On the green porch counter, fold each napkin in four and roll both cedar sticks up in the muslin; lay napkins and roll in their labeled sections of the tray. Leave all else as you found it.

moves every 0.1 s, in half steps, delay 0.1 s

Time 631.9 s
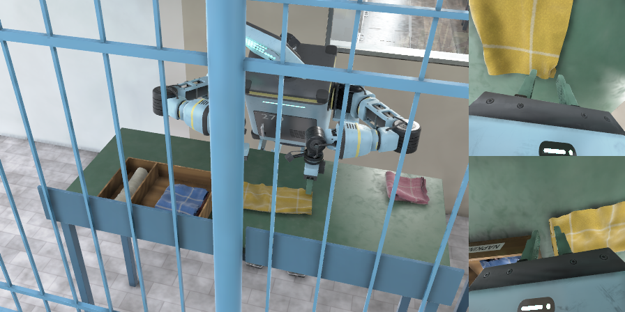C535 R498777618500600500598500482030e433723660 L568784603500600500522500598040e645728608

L505524507500502500500
L509516517e507502503
L514506526e513492506
L517500532e515494508
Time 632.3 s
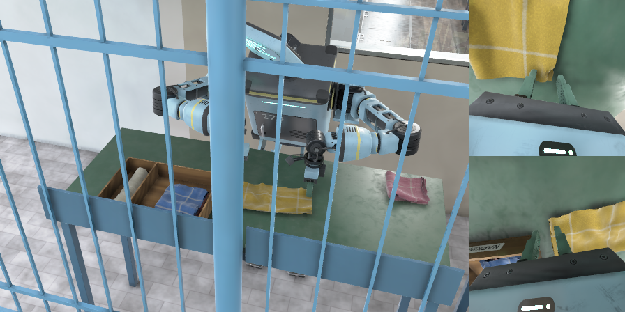C535 R498778618500600500598500482030e433724660 L569789606500600500523500597040e646730608

L517498534
L515498528
L509494519
L506482511
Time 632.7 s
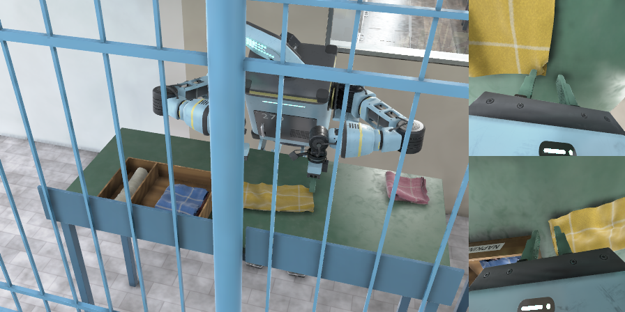C535 R498777618500600500598500482030e433723660 L573788612500600500523500597040e649729610

L503470506
L498470500
L495476497
L493478493
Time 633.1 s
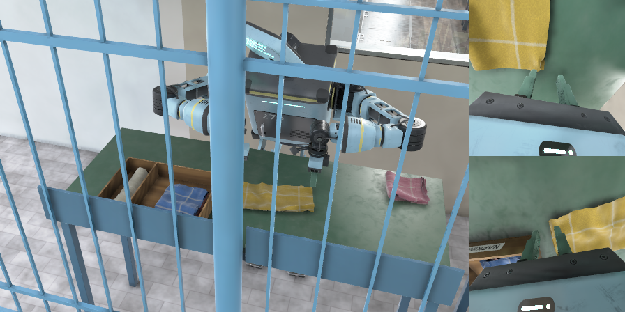C535 R498777618500600500598500482030e433723660 L573783613500600500523500597040e650727610

L490480489
L488482488
L486486488
L491492493
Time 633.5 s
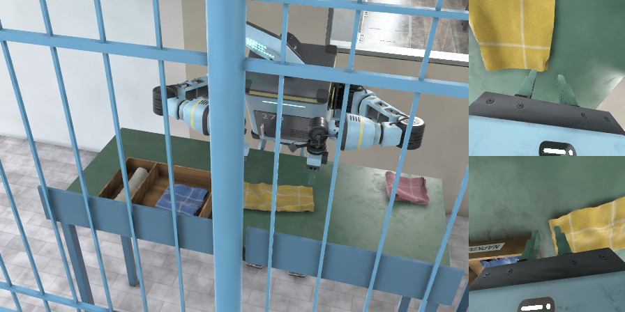C535 R498777618500600500598500482030e433723660 L571778611500600500523500597040e648725609

hold
hold
hold
R500498486 L488496500500490500500
R500496472500500500503 L476494504500480500500
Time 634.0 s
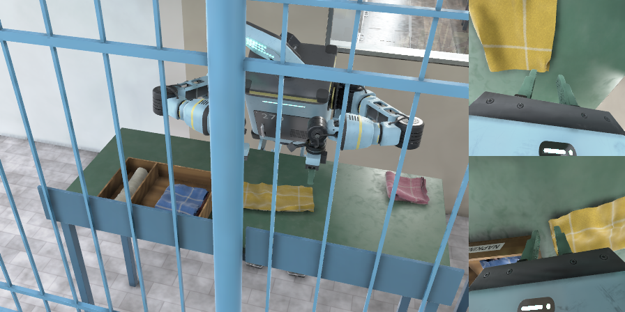C535 R498777618500600500598500482030e433723660 L570778611500600500522500598040e647725609

R499496466 L468494505498476500500
R499496466500498500505 L468494505498476500500
R499496466 L468492505498474502500e468486491
R501496465e514494488 L466494505500472502500
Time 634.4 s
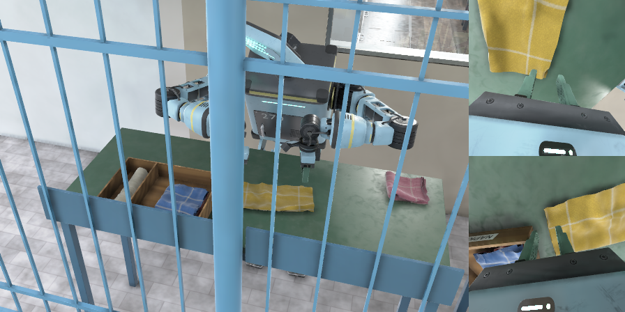C535 R498776610500600500598500483035e436723657 L563776611500600499504501600040e641723607

R500496464e518494485 L464494506500470502500
R498496462500500500504e518498485 L460494504498470500503
R498500464e518500485 L458496505498468500500
R501498465498500500503 L454496505498466502500
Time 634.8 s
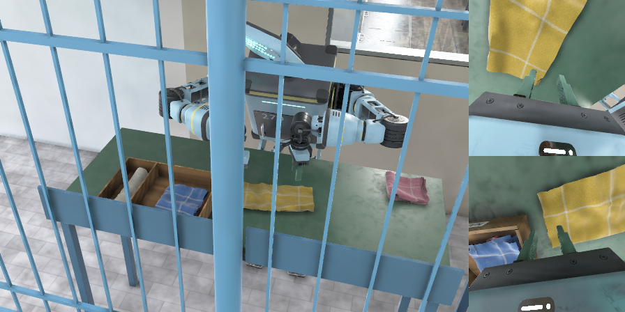C535 R498776602500600501598500483039e440723654 L555775612499600498482502598043e633721605

R501498467 L454496505498464502500
R501498467500498500500 L452496503498464502500
R502498471 L450498504498462502500
R502498475 L448500504498462502500
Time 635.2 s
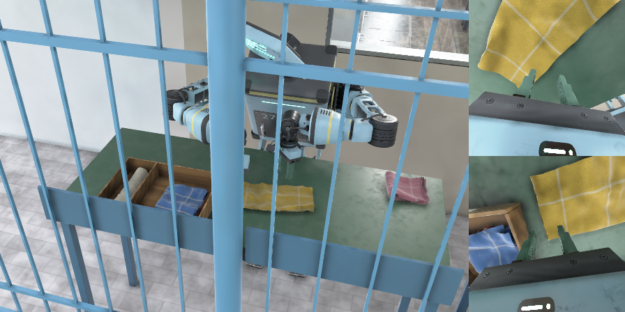C535 R498775595500600501599500484042e444723651 L545774613499600496456503590043e623719603

R501500480 L446500504498462502500
R501502484500500500503 L446500504498462502500e446490502
R504502485502498498500 L448502504498462500500e444488505
R504502485 L448504502496462501500e442490507
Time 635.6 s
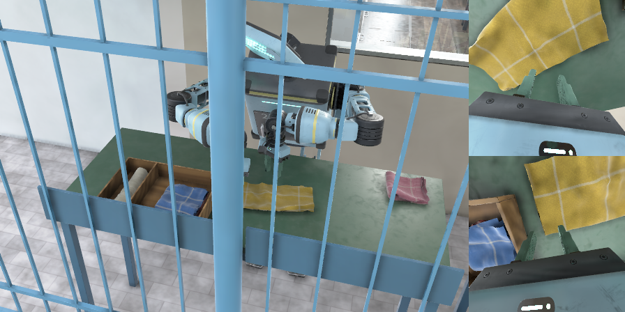C535 R499775591501600501599500484045e447723649 L533774614499600494432503573043e611718603

R502502486 L448504502496464503500
R504502489502500498500 L450504502498466502503
R504502489 L454504501498466502500
R503504491 L456506501498468502500
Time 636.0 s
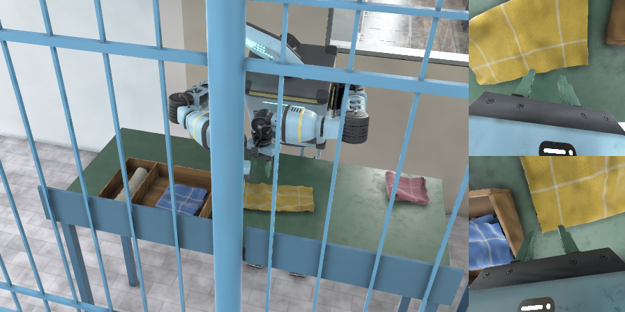C535 R500776588502600502599498484045e449724647 L522775614500600492415504552046e599717604

R501504494502498498500 L456506501498470500500
R503506493 L458508501498472500500
L460508500496474503500
R503504495 L462506500496476503500
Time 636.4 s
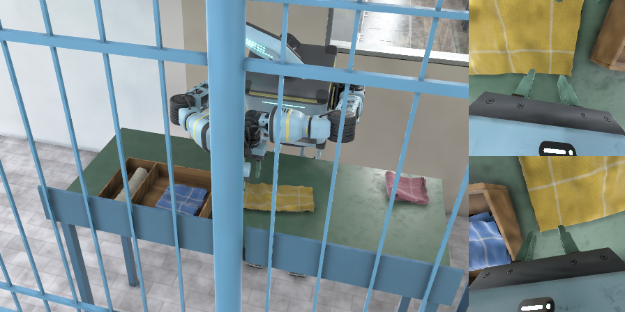C535 R500777587503600503599497485045e451725646 L513776614501600491405504532046e589717607

R502504498 L464506500498476500500e464494516
R502504500502500498500 L465506499498478500500e468496515
R500502500 L478504499498486502500
hold
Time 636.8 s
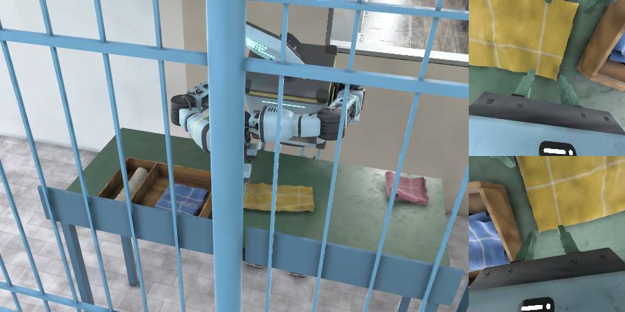C535 R500778586504600504599496485045e451725646 L505778614502599489401504515046e581717610

hold
hold
R500510500 L500508500
R498518500500500500503 L498518498
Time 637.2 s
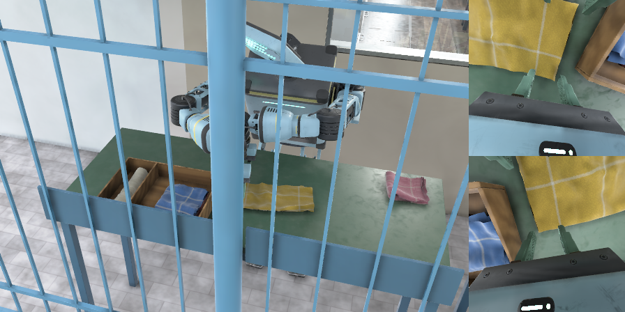C535 R500778586504600504599496485045e451726646 L505778614502599489401503514046e580718610

R498526500 L497524496
R498528500 L497526496
R498530502e498508500 L497528496
R496528503 L495530497
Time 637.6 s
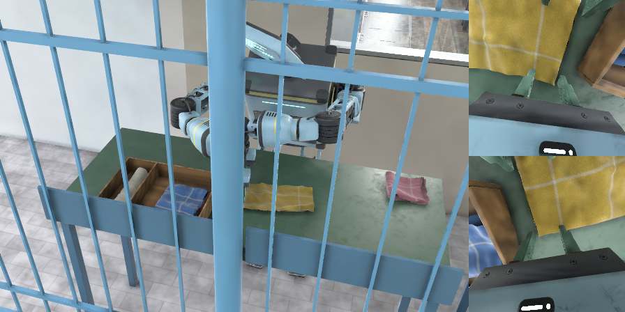C535 R500783586504600504599496485048e451729646 L504783613502599489401503514046e579720610

R496526503 L496526499
R498522500 L498520498
R500512500 L500510498
hold
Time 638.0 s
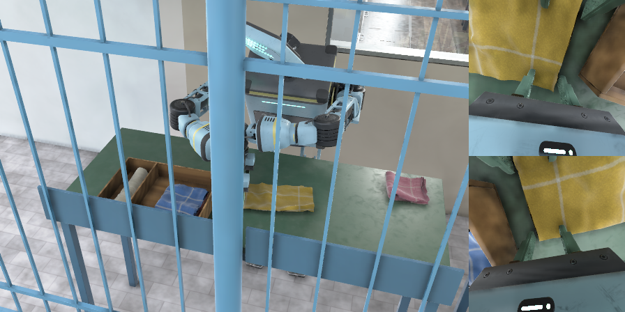C535 R499788587504600504599496485048e450731646 L504788613502599489401503514046e578724610

hold
hold
R500502500 L500502500
R500504500 L500504500
R500506500 L500506500
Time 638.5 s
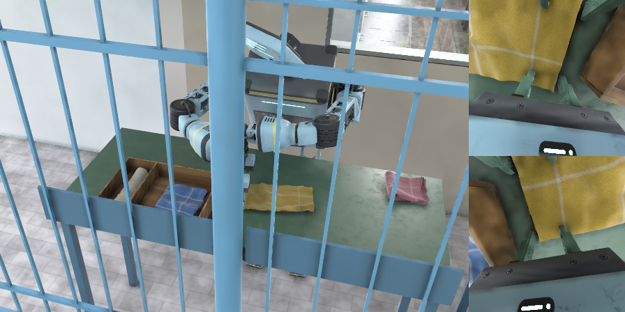C535 R500789587504600504599496485048e450731646 L504789613502599489401503514046e578724610

R500506500 L500506500
R500506500 L500506498
R500506500
R500508500 L500506500
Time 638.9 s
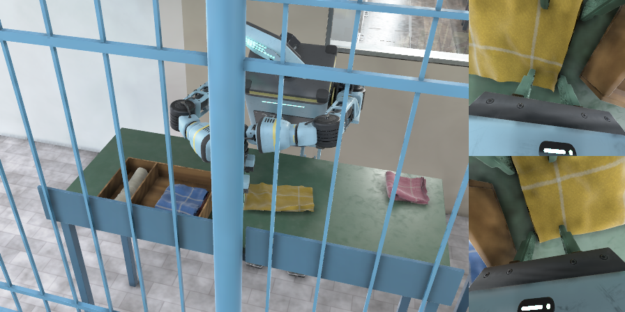C535 R500790587504600504599496485048e450731646 L504789613502599489401503514046e578724610

hold
R502508502500500500497 L502506500502500500497
R504506501 L504506499502500500497
R506506499502500498493 L504506497500500500497
R508506499 L506506497
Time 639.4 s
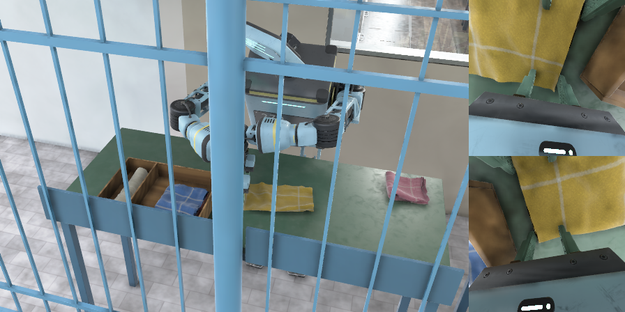C535 R499790587503600503599497485046e450731646 L504789613502599490401504514043e578725610

R508506499500500498493 L506504499500500500494
R508506499 L506506499
R506506499502500500497 L504506497500500502497
R506504499 L506506497
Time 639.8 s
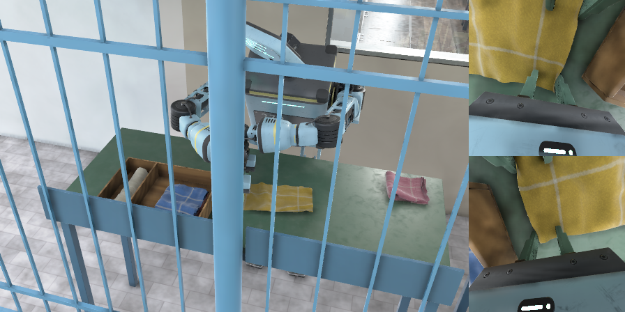C535 R501790587504600503599497485035e451731646 L505789613502599489401504514034e579724609

R504506499500500500497 L506506499500500500496
R504506499 L506506499
R504506499500500500496 L504506499500500500496
L506506499
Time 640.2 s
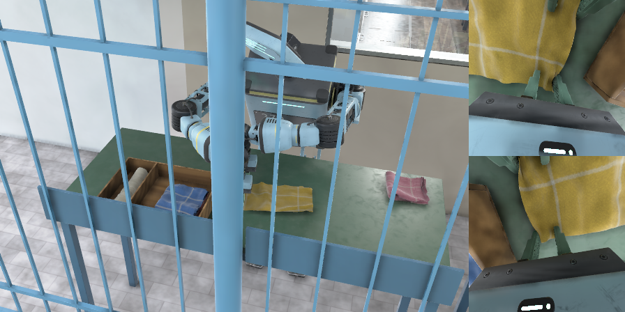C535 R502790587504600503599497485028e452731645 L506789612502599489401504514028e580724609

R504506499502500500496 L504506499500500500496
R504506499 L504504499
R504506499500500500496 L504506499500500500497
R504508499 L506506497
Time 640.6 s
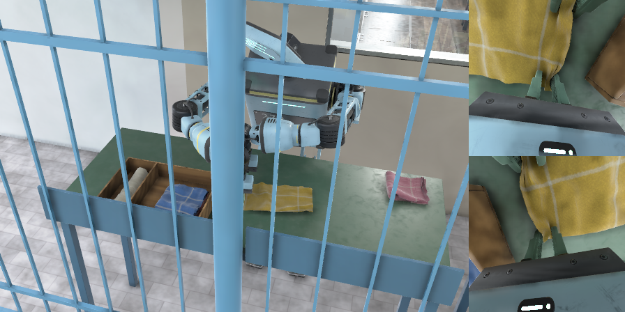C535 R503790586504600504599497485020e452732645 L507789612502599489401504514020e581724609

R504506499502500500497 L506506497500500500495
R506506499502500500500 L506506499
R506508499500500500493 L508506499500500500494
R508508499500500500494 L510506498500500500494
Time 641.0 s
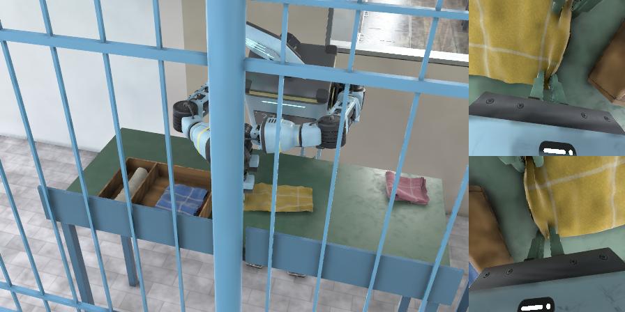C535 R504790586504600504599496485013e453732645 L508789612502599489401503514013e582724608

R508506499502500500495 L510506498500500500495
L506504499502502500495
hold
L500506498
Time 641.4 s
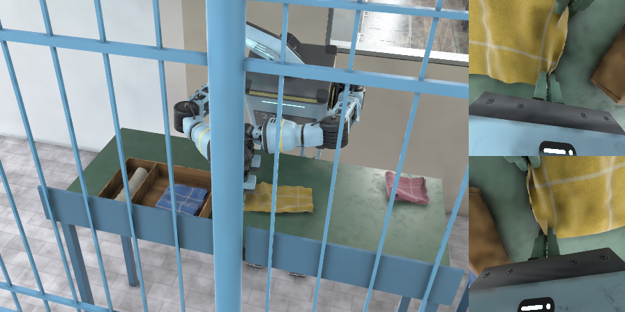C535 R505790586504600504599496485003e454732644 L509789612502599489401503514004e584724607

hold
L502506500500500500490
hold
hold
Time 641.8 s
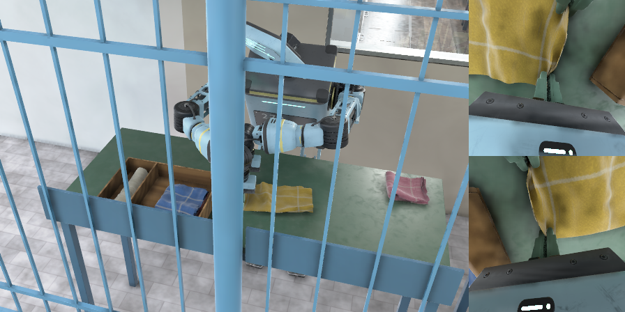C535 R505790586504600504599496485003e454732644 L509789612501599490401503514004e584724607

L502506500500500498500
hold
hold
R502496500 L502496498
R504484499 L504484499
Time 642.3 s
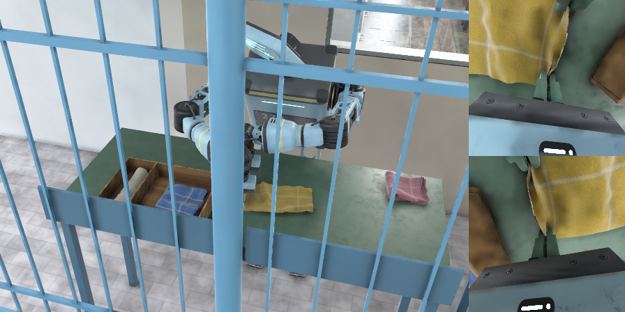C535 R505790586504600504599496485003e454732644 L509789612502599489401503514004e584724608

R504472497 L506472499
R506466499 L506466499
R506462499 L506462499
R506462499 L506462499
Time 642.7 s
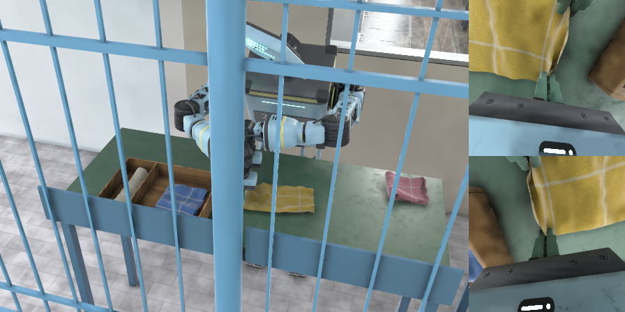C535 R506785586505600504599496485003e455730644 L510784612502599490401504514003e585722607

R508464499 L506462499
R508466499 L506464499
R506468499 L506470499
R504474499 L504474499
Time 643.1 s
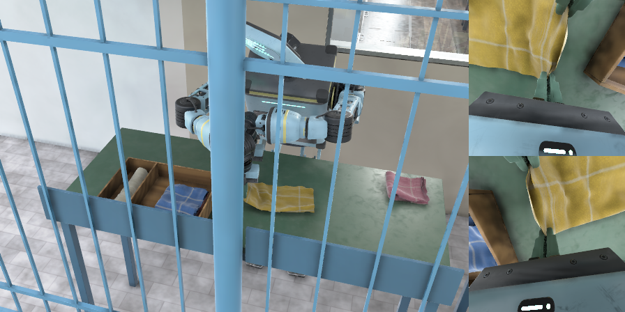C535 R508777586504600504599496485003e456726643 L512776612502599490401504514003e586718607

R502484500 Le505482503
Re502490500 L502496500
L500500500
hold
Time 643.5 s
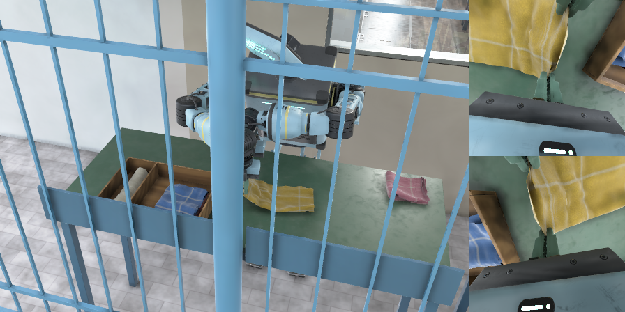C535 R508773586504600504599496485003e457724643 L512773612502599490401504514003e587715608

hold
hold
hold
hold
R508484499498504502500 L508484499498502502500
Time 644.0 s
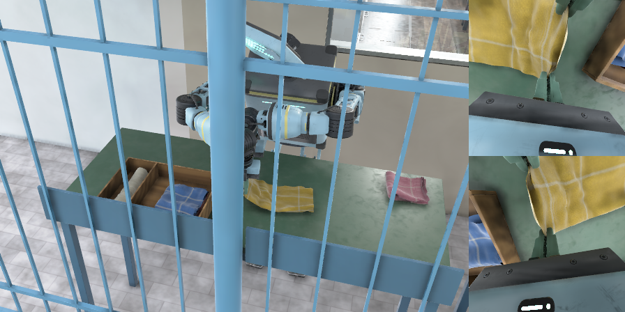C535 R508773586504600504599496485003e457723643 L512772612502599490401504514003e587714608

R515466496496506503500 L518468497496506503500
R521454495497508505500 L524460498496508503500
R522450497497510505500 L524458498496510503500
R518446499497510505500 L526452496497510505500
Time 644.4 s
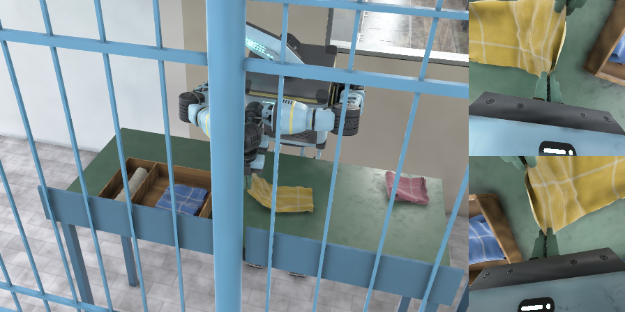C535 R512766585502600502598498481003e460720642 L516766611500599487402502519003e591711607

R514442500496512503500 L528448496496512503500
R510438502494518503500e513460504 L529444493496518503500
R507436505494526501500e506460509 L531442493494526501500
R503436506494530499500e504460510 L531442491494532499500
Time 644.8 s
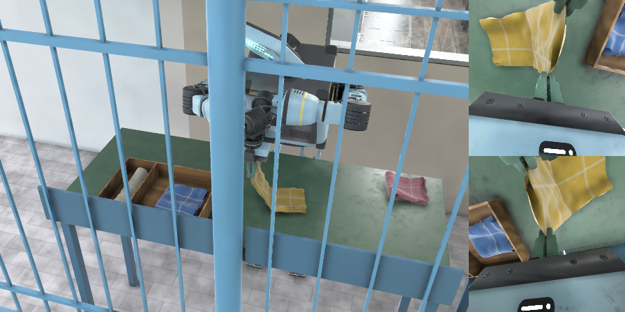C535 R514753585500600498595500469003e463713643 L522754610496599485405501530003e599706607

R501440506494532499500 L529446491493532497500
R501444506494532499500 L525448492494532499500
R501450506495530497500 L523454494494530499500
R501454506495528497500 L523458492494526499500
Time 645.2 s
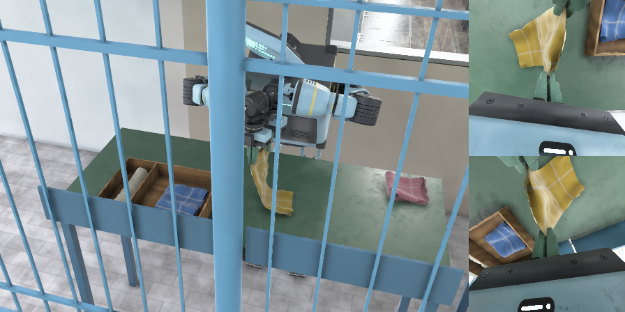C535 R515740587500600494585497448003e464705645 L528743609492598481415503552003e606702608

R499460506496524499500 L519464493496522499500
R501476504498514500500 L512480496498514498500
R500492500
hold
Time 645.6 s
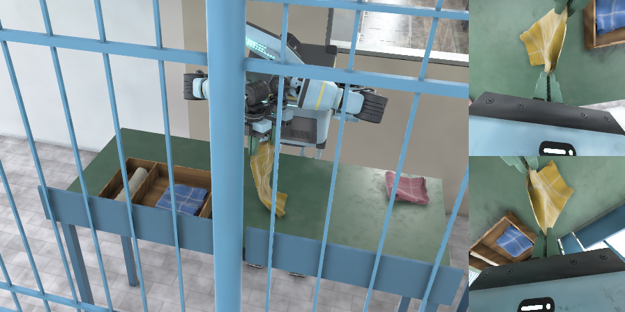C535 R515733588500600491577495437003e464701646 L531736608491597480423506563003e611700608

hold
hold
hold
R497488505498510498500 L503488495498510498500
R495476507495520497500 L509478491495520497500
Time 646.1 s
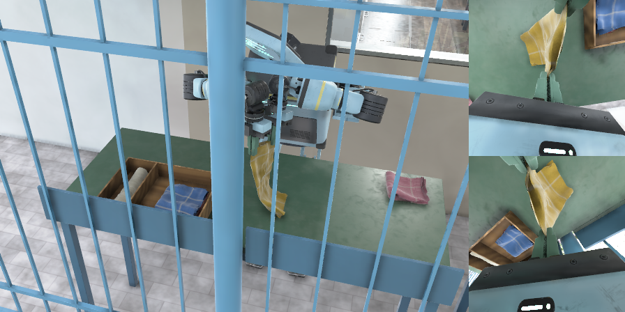C535 R515733588500600492577495437003e464701646 L531737608491597479422506563003e611700608

R495470509493524495500e490478514 L511474490495524497500
R495472509495524495500 L513474490493526497500
R493468509495528495500 L512470486493528497500
R493468509493530495500 L510468484493530495500
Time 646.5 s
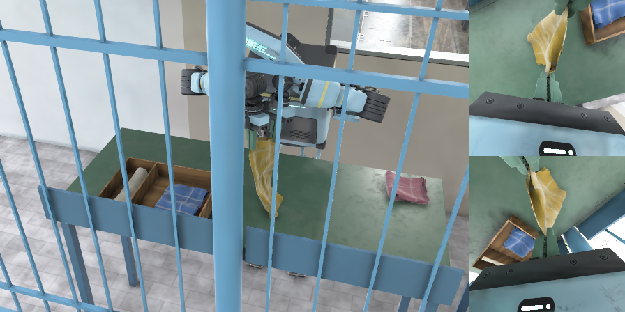C535 R514728589501599488566490425003e462698649 L534731606490597478434510575003e613699609

R493466509493532495500 L510466484493530493500
R493464509493534495500 L507464483493532493500
R495462509493534495500 L505462481493536495500e507486507
R495462509493536493500 L505460481493536495500
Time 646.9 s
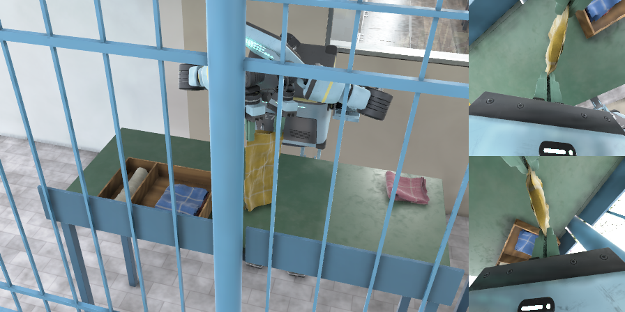C535 R512720591501598482546484412003e460694652 L536724602488596475454517587003e614697609

R495464509491536493500e493474519 L505460479491536493500
R495464509491536491500e493474521 L501462480491536491500
R495466509491534491500e493478519 L499462478491536491500
R495470507493534491500e495482517 L499462478491534491500
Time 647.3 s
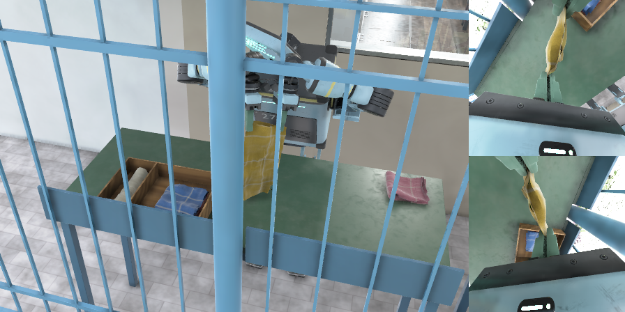C535 R511712593501597476520476405003e459689656 L536715598486595473480523595003e615694611

R497470507493532491500 L499462478491532491500
R497474507493530493500 L497468478491530493500
R497474505491526493500 L497470478493528493500
R499478504493526495500 L497470478493526493500
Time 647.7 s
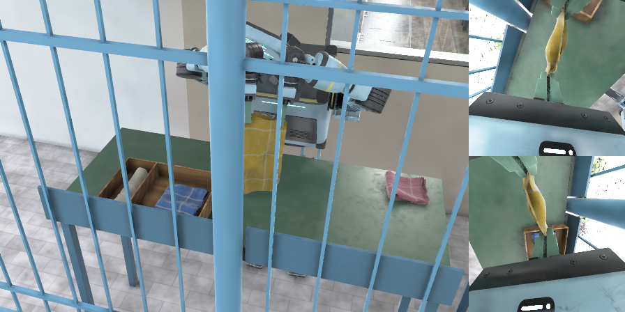C535 R510706595500595470495470405003e458685659 L536708593485594471505530595003e612692612

R499480504493524495500 L495472481493524495500
R499482504495520495500 L496476485493520495500
R498490502497512496500 L496486490495512497500
R500496500
